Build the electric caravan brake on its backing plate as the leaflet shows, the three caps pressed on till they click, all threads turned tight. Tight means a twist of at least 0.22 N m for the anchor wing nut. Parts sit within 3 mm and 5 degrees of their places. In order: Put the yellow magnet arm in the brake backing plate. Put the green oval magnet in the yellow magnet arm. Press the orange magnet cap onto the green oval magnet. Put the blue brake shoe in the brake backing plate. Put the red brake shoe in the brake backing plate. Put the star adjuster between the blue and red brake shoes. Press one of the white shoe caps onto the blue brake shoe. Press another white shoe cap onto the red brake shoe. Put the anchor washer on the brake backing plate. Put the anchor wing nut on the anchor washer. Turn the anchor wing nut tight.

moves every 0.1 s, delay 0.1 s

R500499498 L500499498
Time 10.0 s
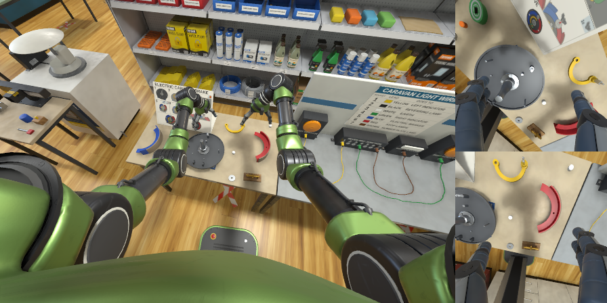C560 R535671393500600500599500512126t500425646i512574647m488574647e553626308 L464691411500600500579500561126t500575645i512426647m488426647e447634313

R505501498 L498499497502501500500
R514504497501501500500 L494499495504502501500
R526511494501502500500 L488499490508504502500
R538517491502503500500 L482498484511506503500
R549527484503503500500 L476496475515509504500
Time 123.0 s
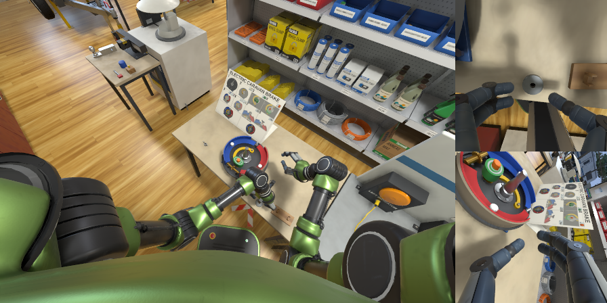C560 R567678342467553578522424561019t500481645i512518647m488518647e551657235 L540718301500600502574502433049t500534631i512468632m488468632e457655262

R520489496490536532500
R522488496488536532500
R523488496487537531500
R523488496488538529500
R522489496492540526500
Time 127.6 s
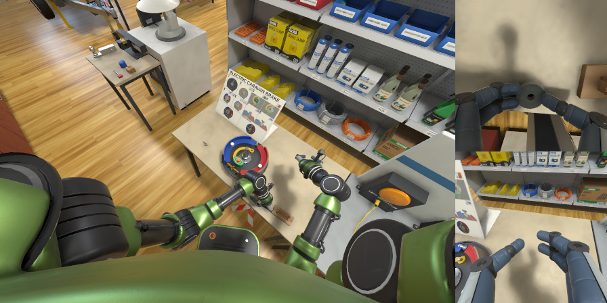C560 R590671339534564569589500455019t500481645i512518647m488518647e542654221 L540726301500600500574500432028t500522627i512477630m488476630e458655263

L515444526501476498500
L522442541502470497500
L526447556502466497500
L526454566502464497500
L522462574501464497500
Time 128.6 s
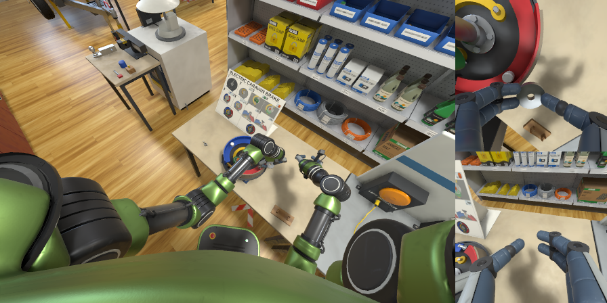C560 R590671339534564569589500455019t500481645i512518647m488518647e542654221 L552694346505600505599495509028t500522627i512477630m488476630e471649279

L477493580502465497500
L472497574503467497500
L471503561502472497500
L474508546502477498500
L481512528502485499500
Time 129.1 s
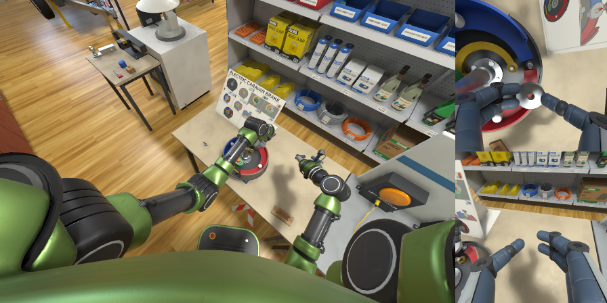C560 R590671339534564569589500455019t500481645i512518647m488518647e542654221 L544693375506599509586490551028t500522627i512477631m488476630e473644291

L489515514
L495511505
hold
hold
hold
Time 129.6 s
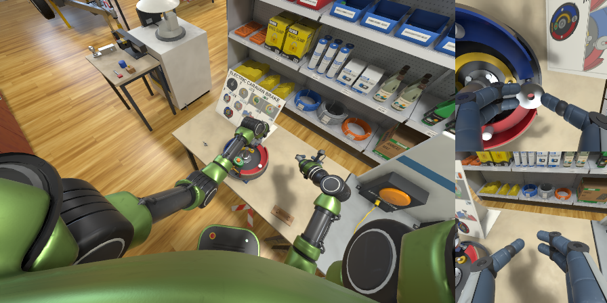C560 R590671339534564569589500455019t500481645i512518647m488518647e542654221 L540697381505599511580489559028t500522627i512477631m488476630e473642293

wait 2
L499502500499499500500
L499505500498499501500
L499507501497499501500
L499508501497499501500
L499508500
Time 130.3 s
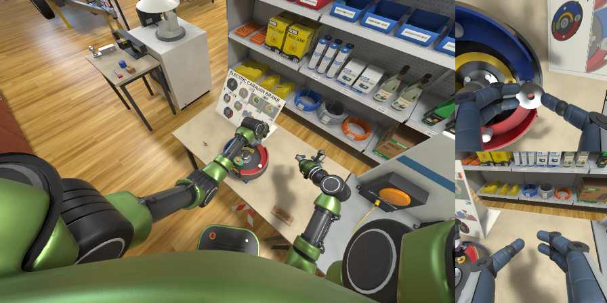C560 R590671339534564569589500455019t500481645i512518647m488518647e542654221 L540699381504599510580491559028t500522627i512477631m488476630e474642294

L499509500
L499509499499500500500
L499511499t500487493m500509497
L499512499
L499512499
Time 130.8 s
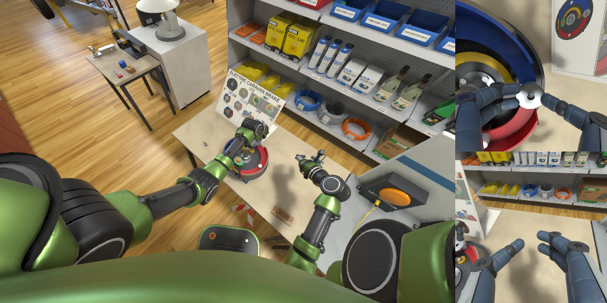C560 R590671339534564569589500455019t500481645i512518647m488518647e542654221 L540703381504600507580493560028t500522627i512477631m488476630e474641296

L499511499
L499510499
hold
L499503499
hold
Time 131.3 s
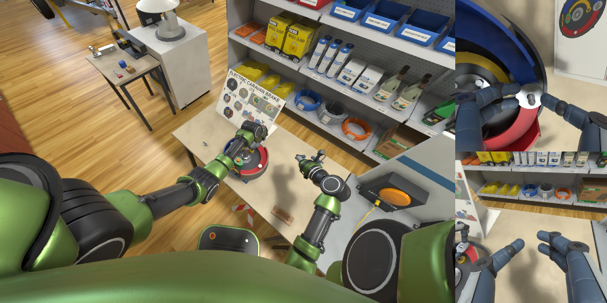C560 R590671339534564569589500455019t500481645i512518647m488518647e542654221 L540707381504600507580493560028t500521627i512477631m488476631e475640296

hold
R499493499t500496500i500504500m500504500 L499500499t500491494i500507497m500507497
R497486500499500500500t500493500i500507500m500507500 L499499499t500497498i500502499m500503499
R486482502496497499500 Lt500501500i500499500m500499500
R472486504493493499500 Lt500502500i500498500m500498500
R457502507489488499500 Lt500504500i500496500m500496500
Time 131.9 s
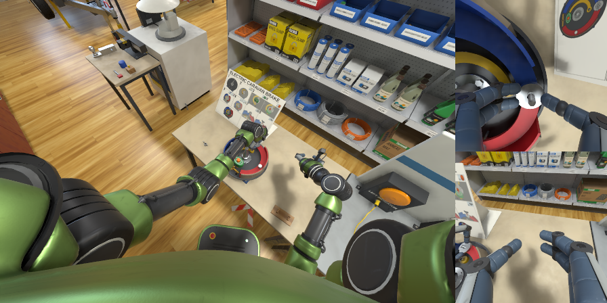C560 R589668339534565568590499456030t500475645i512523647m488523647e543654221 L540707381504600507580493560029t500522627i512477631m488476631e475640297

R448521508486485499500 L499498499t500505500i500495500m500495500
R450533508486485499500 L499492499t500506501i500494500
R458537507488486499500 L499483499t500505502i500496500
R472531504491489500500 L496466498502501501500
R483524502494492500500 L491450497505502503500
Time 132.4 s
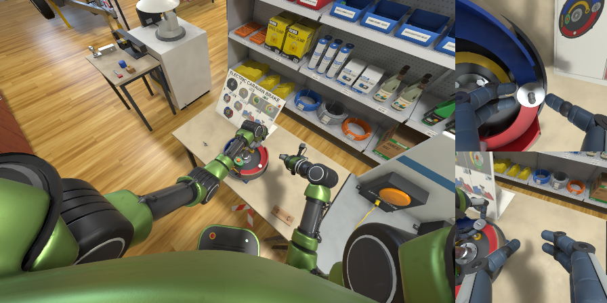C560 R572675342524575562596492472033t500474645i512525647m488525647e549655224 L540706381504600507580493560041t500529628i512470631m488470631e475640296

L476441493509504505500t500501501
R496507499498498500500 L460439489511505506500
L444444486513506508500
L433451484514507508500
L425459483514507509500
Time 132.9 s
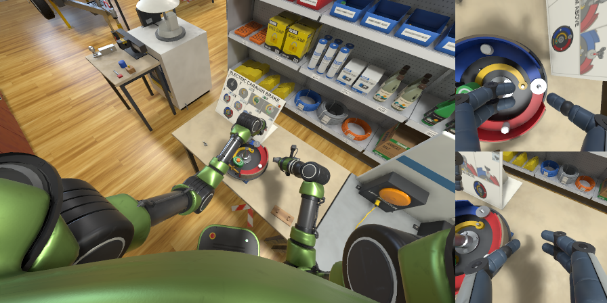C560 R568682343520578559597490479033t500474645i512525647m488525647e549656225 L530685379499598518583491555044t500531629i512470631m488470631e468646288

L422465482514507509500
L419470481514507509500
L418474480514507509500
L417478480514507509500
L416481480515507510500
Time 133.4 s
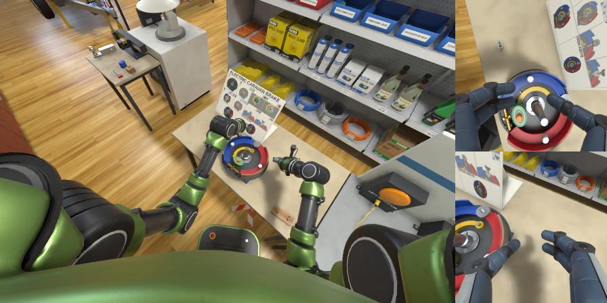C560 R568682343520578559597490479033t500474645i512525647m488525647e550656225 L501671373491592537589490545044t500531629i512470631m488470631e454654272

L416484480515507510500
L416487480515507509500
L416491480515507509500
L416494480514506509500
L417499480514506509500
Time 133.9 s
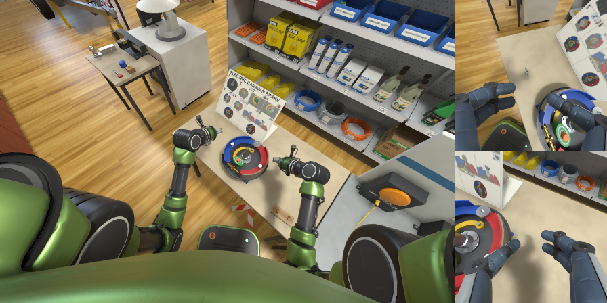C560 R568682343520578559597490479033t500474645i512525647m488525647e550656226 L468665366486582556594493534044t500531629i512470631m488470631e444657252

L420504481514506509500
L430511483513506508500
L443516486511505507500
L461518490509503505500
L477517493506502504500
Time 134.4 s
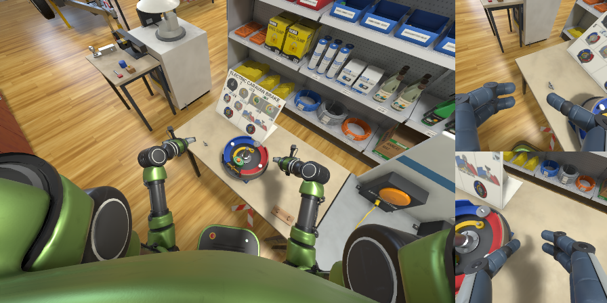C560 R568682343520578559597490479033t500474645i512525647m488525647e550656226 L439667360484569571597498525044t500531629i512470631m488470631e448655236

L489512496
hold
L498502499
hold
hold
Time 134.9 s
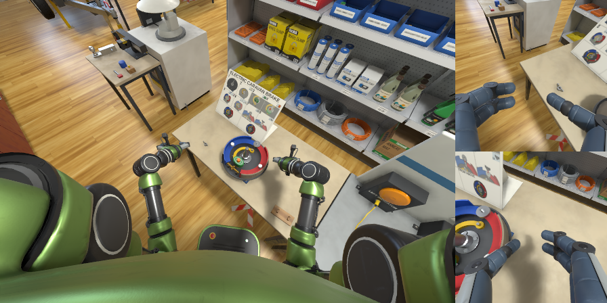C560 R568682343520578559597490479033t500474645i512525647m488525647e550656226 L433671359483564575597500523044t500531629i512470631m488470631e451654233

B500501500
B504506500
B512515500
B520527500
B527537500
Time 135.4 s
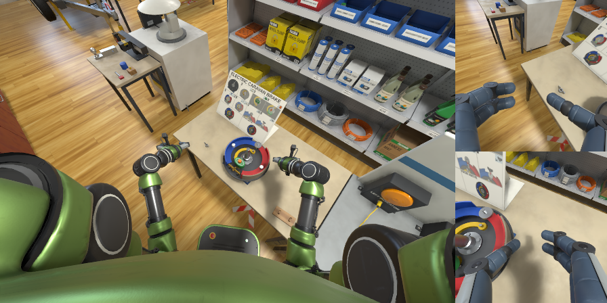C560 R567682344520578559597491479033t500474645i512525647m488525647e549656227 L432670359482564575597500523044t500531629i512470631m488470631e450654234

B532545500
B536549500
B537551500
B536550499
B533546499
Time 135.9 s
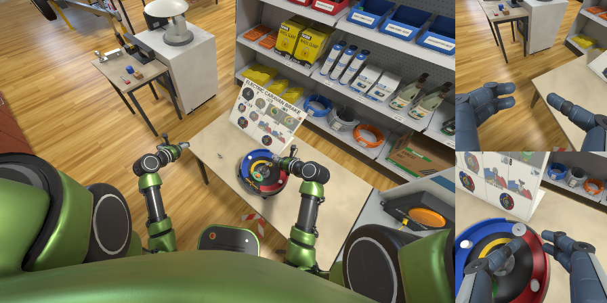C560 R569682343520578559597490479033t500474645i512525647m488525647e553656223 L433672358483564574597500523044t500531629i512470631m488470631e454654230

B529539500
B522530500
B514519500
B506508500
hold
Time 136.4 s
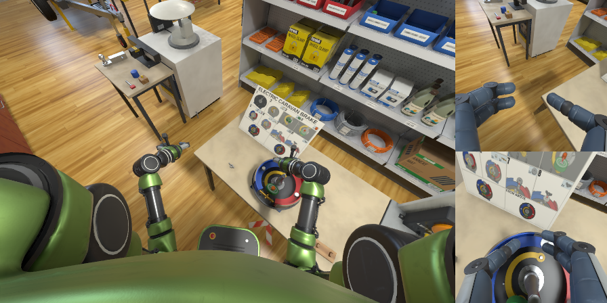C560 R569682342521578559597490479033t500474645i512525647m488525647e552656223 L434672358483565574597500523044t500531629i512470631m488470631e453654230

hold
hold
hold
hold
hold
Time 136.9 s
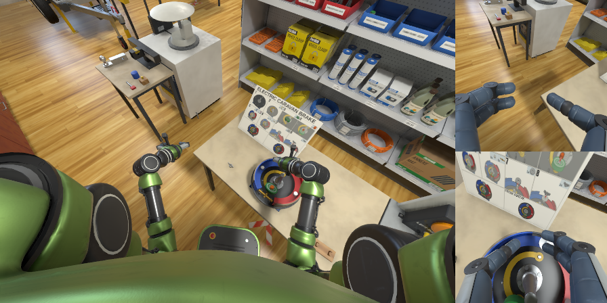C560 R568682343520578559597490479033t500474645i512525647m488525647e550656226 L433671359482564575597500523044t500531629i512470631m488470631e451654233

hold
hold
hold
R494497500498498500500
R485496502495495500500
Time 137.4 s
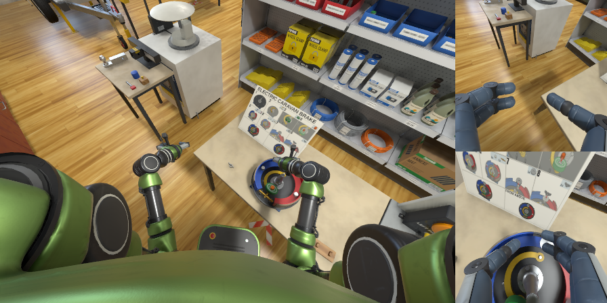C560 R568682343520578559597490479033t500474645i512525647m488525647e550656226 L433671359482564575597500523044t500531629i512470631m488470631e451654233

R467501506491490499500
R451509509486485499500
R436518511482480499500
R429524513480477499500
R425529513478476499500
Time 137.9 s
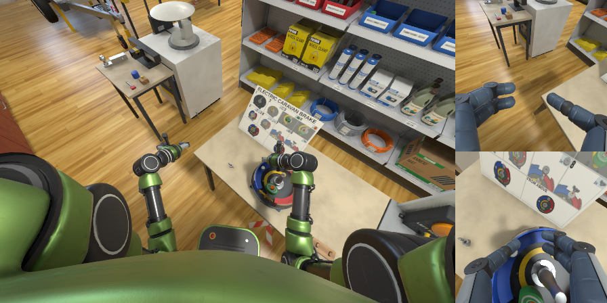C560 R552685346512586549599487498033t500474645i512525647m488525647e553657234 L433671359482564575597500523044t500531629i512470631m488470631e451654233

R423532514477476499500
R423535513477475500500
R424536513477475500500
R429537512478476500500
R435536511480478500500
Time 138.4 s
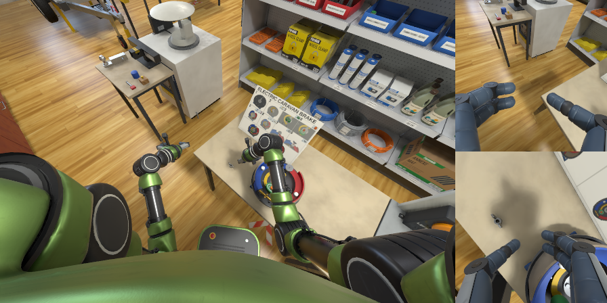C560 R523699351502597523594490533033t500474645i512525647m488525647e552655257 L433671358482564574597500523044t500531629i512470631m488470631e451654232

R447532509484482500500
R459527506487486500500
R472522504490489500500
R482517502493492500500
R491511501
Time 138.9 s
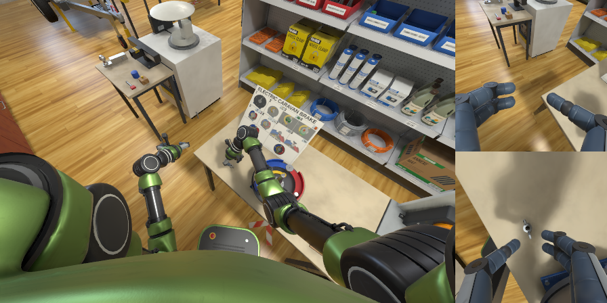C560 R505711353501600503584498554033t500474645i512525647m488525647e544648277 L433671358482564574597500523044t500531629i512470631m488470631e452654232

hold
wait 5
R501499499
hold
hold
R501505499
